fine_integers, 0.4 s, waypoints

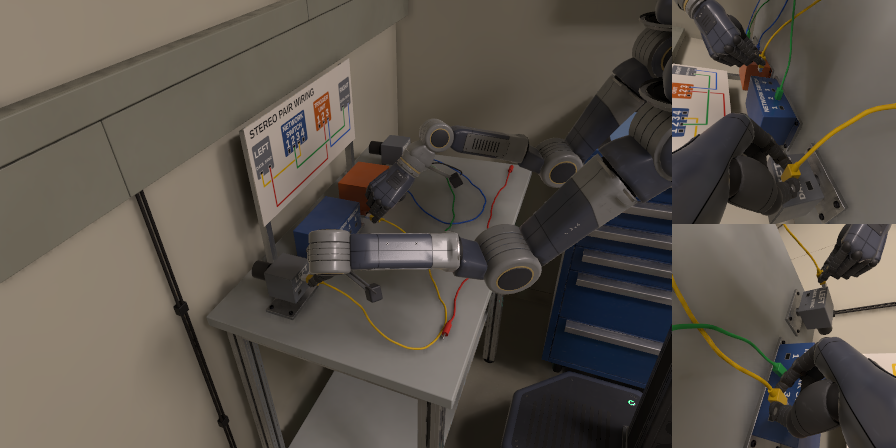R 612 68 85, 50 -13 -85, 20 98 -4, 2, tips 15 35 124, 17 59 126, 7 44 63, -10 41 57, -21 41 52. L 634 340 100, 59 0 -81, 0 100 0, 3, tips 16 -34 124, 16 -59 126, 7 -46 63, -10 -43 56, -22 -42 51. Base. Camera 206 966 736, 42 -72 -56, -89 -45 -9
61189,6757,8530,2509,25888,-1194,170,1467,3488,12405,1698,5870,12590,684,4446,6333,-1004,4128,5693,-2149,4105,5165,63404,33972,10044,-23,25129,49,330,1556,-3384,12401,1594,-5870,12571,681,-4558,6276,-1002,-4275,5572,-2186,-4192,5084,0,0,0

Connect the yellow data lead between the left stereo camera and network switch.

63368,8995,8811,100,25151,14,0,1811,5893,11453,2010,3415,11474,680,4432,6322,-1028,4367,5557,-2058,3994,5268,63383,33963,10049,-23,25135,46,0,1657,-4559,12017,1773,-4713,12172,679,-4560,6292,-1021,-4310,5610,-2153,-4185,5145,15,-3,3
